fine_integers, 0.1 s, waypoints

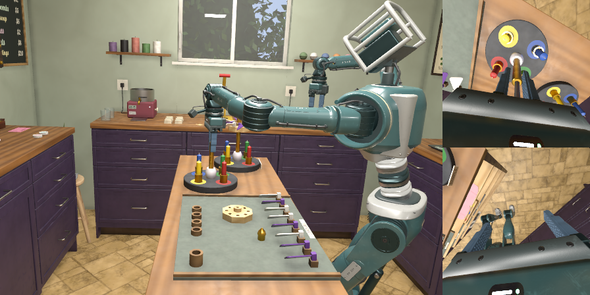R 383 -291 1140, 0 0 -100, 0 -100 0, 110. L 551 291 1028, 0 1 -100, 75 -67 0, 25. Base. Camera -249 1377 1368, 56 -80 -24, -81 -58 4
38286,-29073,113977,31416,-9,20,11000,55093,29094,102760,-28608,-12806,-92,2458,0,0,0

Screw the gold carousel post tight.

38278,-29082,113938,31416,-7,9,11000,55135,29080,102762,-26569,-16658,-95,2458,-13,44,6
